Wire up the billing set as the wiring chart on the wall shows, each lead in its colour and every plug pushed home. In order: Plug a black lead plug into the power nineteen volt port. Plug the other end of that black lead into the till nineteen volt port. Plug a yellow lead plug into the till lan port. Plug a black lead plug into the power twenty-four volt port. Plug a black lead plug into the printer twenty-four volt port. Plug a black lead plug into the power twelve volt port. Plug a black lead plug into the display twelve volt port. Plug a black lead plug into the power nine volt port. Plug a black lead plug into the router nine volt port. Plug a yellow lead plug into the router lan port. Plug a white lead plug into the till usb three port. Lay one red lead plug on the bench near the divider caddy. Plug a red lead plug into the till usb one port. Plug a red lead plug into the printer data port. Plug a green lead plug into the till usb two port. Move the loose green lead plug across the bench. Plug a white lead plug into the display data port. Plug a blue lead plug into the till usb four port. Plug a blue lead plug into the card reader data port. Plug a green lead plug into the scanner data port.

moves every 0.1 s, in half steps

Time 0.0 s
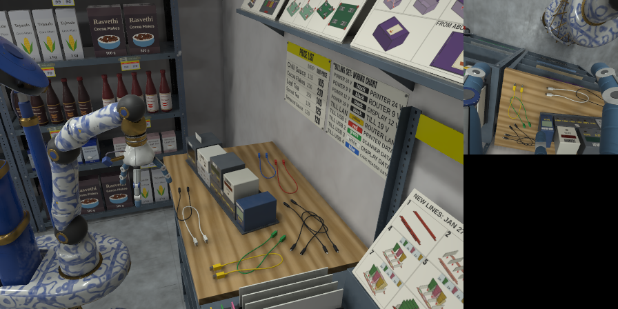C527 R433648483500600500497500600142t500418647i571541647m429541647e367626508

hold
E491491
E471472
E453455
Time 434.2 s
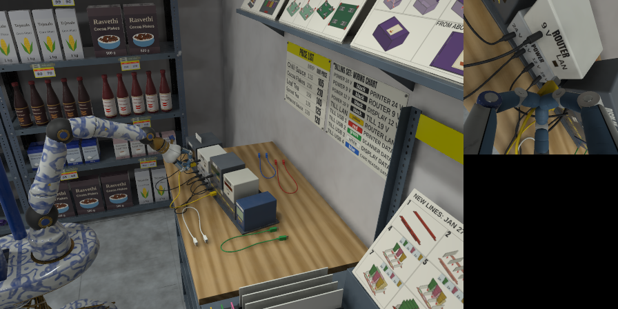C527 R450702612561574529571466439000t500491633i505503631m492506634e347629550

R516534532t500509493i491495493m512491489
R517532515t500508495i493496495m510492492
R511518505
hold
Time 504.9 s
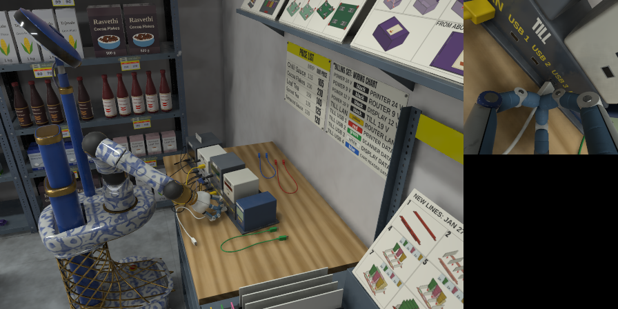C527 R485726560567565537563477426001t500491634i505503632m492507634e375644552

R509500504i494496496m509493493
R513500506t500508495i493496495m510493492
Rt500509494i492495494m511492491
hold
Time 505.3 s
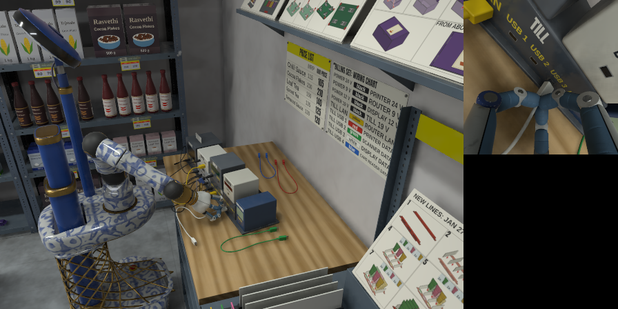C527 R486726560567565537563477426001t500490633i505503631m492506634e375644552

hold
R506502505491502496500
R505502504482502491500
R503502504479502488500
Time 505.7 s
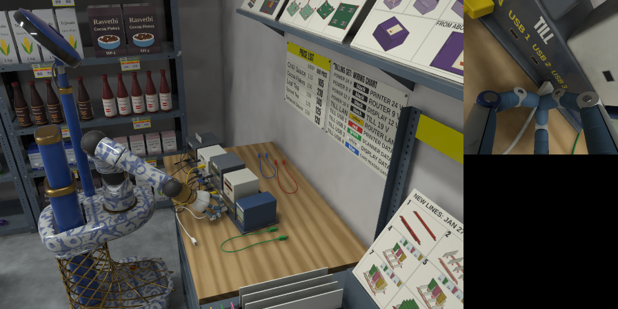C527 R486726561570565531561468428001t500491633i505503631m492506634e374643553

R499502502479502488500
R497500501479500488500
R496500500478500490500
R494500499478502490500t500507496i495497497m508494494
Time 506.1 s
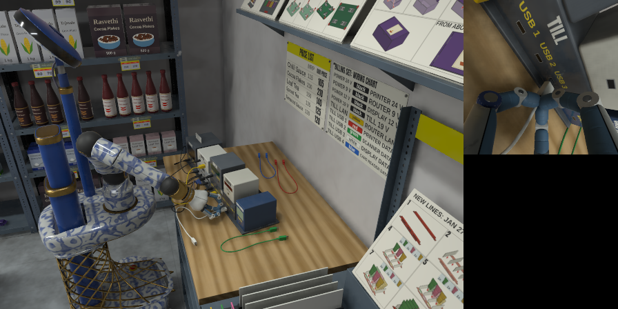C527 R485726560575563522558453433001t500491633i505503631m492506634e369644552

R494500499481502489500
R499500502488502492500i495497496
R505500503
R509500504
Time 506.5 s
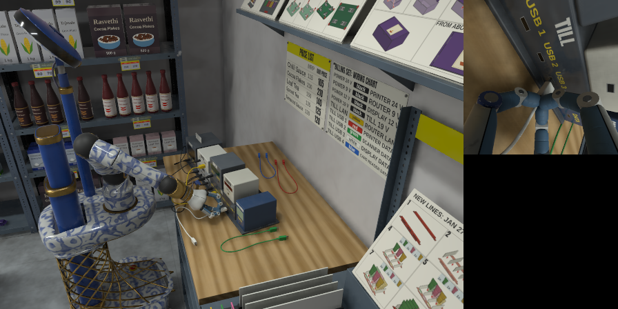C527 R485726560578560515555444437001t500491634i505503632m492507634e367645551

R509500504
R513500506t500507495i494496495m509493492
R514500507t500508495i493496495m510493492
Rt500509494i492495494m511493491
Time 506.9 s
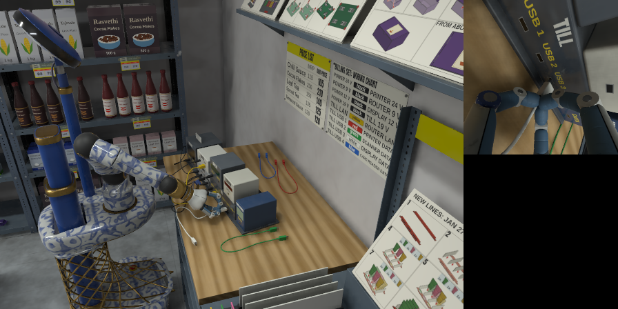C527 R485726560578560514554444437001t500490633i505502631m491506634e368644551

hold
hold
R508502502508498506500
R504504497516496512500
R501504494518496513500
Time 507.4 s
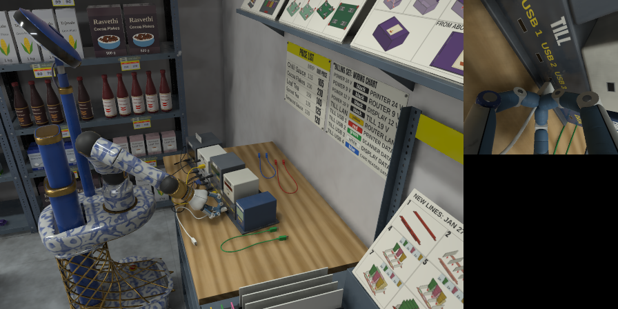C527 R485726560575563519558450435001t500490633i505503631m492506634e369643552

R499504493518498513500
R502502496512498508500
R505500503t500507496i495497497m508494494
R506500505
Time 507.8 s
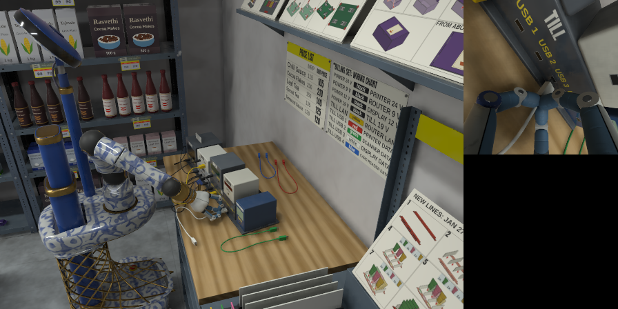C527 R486727560571565526561460432001t500491633i505503631m492506634e372643553

R510500507t500508495i494496496m509493493
R513500506i493496495m510493492
R514500509t500509494i492495494m511493491
R514500509
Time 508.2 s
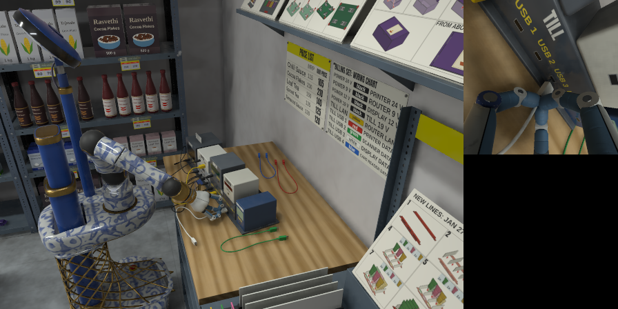C527 R486726560571565525561460432001t500490633i504503631m491506634e373643553

R514502509
hold
hold
R506500505
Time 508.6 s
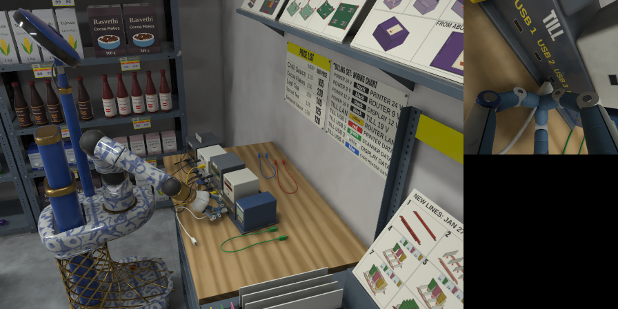C527 R486726560571565526561460432001t500490633i504503631m491506634e373643553

R499500502
R494500499
R488498497
R484498492t500507496i495497497m508494494
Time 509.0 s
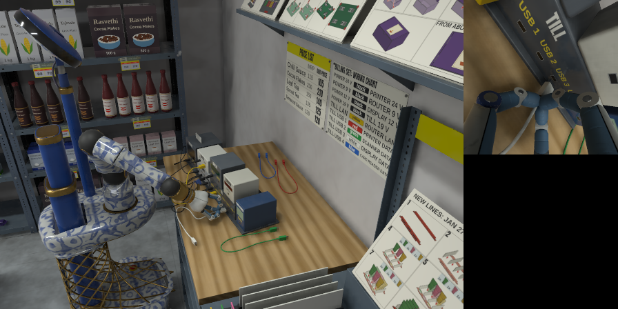C527 R484726559571565526561460432001t500491633i505503631m492506634e371642553

R485498490
R491498496
hold
R500500500
hold
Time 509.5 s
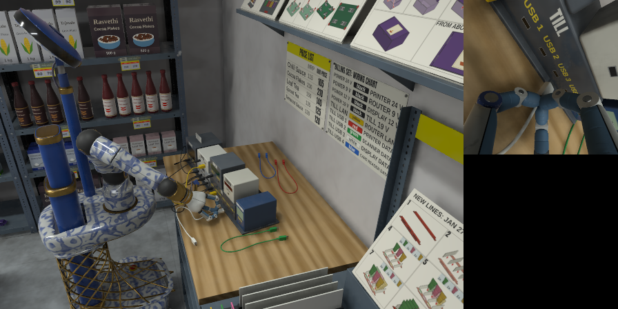C527 R482726558571565526561460432001t500491634i505503632m492506634e369642553

hold
R501500503498496495500
R503502504495494487500
R505500504494492484500
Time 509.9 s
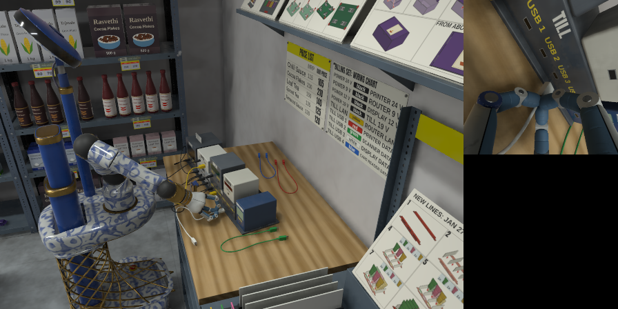C527 R483726559574562526561456434001t500491634i505503632m492506634e367645550

R504500506494492484500
R505500504
R505500503
hold
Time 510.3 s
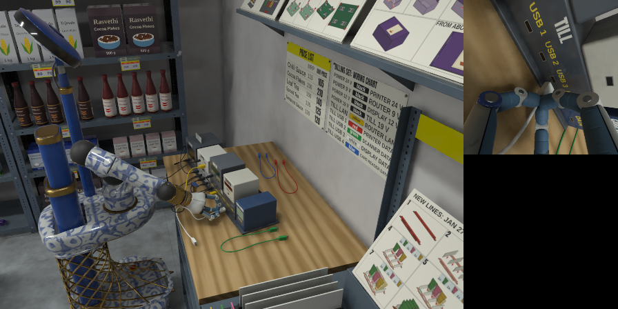C527 R484726560577558527560450438001t500491634i505503632m492506634e365650546

R504500502
R502500501
hold
hold
R502500501
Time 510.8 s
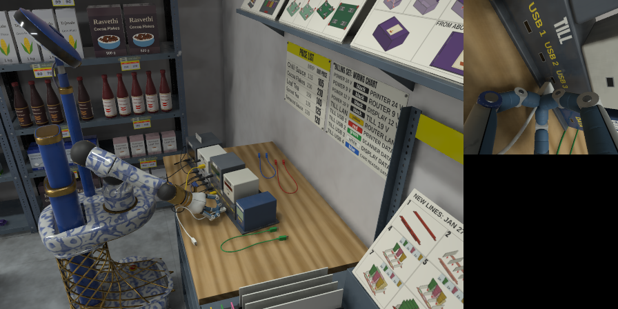C527 R484726560577558527560450438001t500491634i505503632m492506634e365650546

R504500502
R505498503
R505498503
R505500503
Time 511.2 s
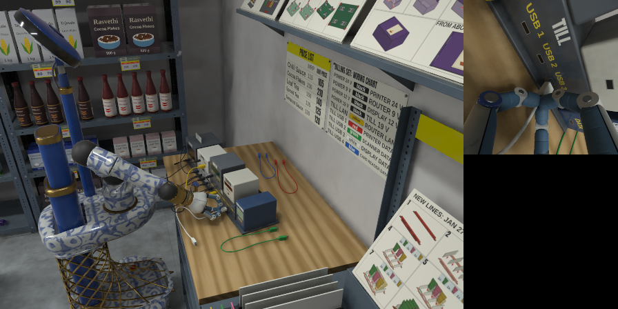C527 R485726560577558527560450437001t500491634i505503632m492506634e366650546

R507500503
Rt500507495i494496496m509493493
Rt500508495i493496495m510493492
Rt500509494i492495494m511492491
hold
Rt500510493i491494492m513491489
R505500503t500514489i486491487m518488483
R507500503t500515488i485491485m519488482
hold
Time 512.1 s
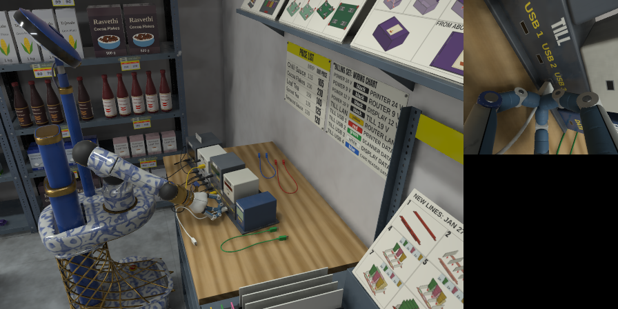C527 R486726560577558527560450437001t500491634i504503631m492507634e367650546

R508498506
R510498507
R511500505
hold
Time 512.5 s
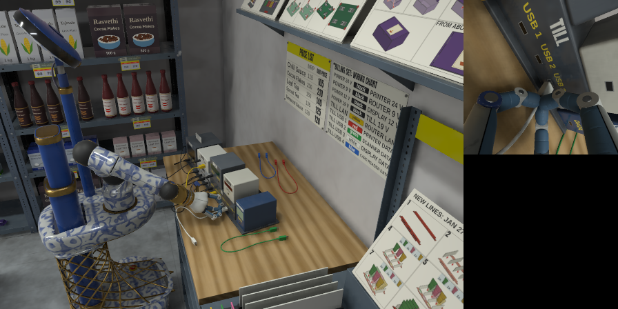C527 R486726561577558527560450437001t500491633i504503631m492507634e367649546

R508500506
hold
hold
R505500507
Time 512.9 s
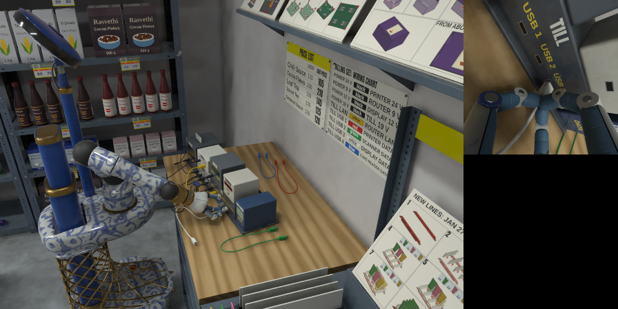C527 R486726561577558527560450437001t500491633i504503631m492507634e367649546

hold
R505498507
R506498510
R509500509
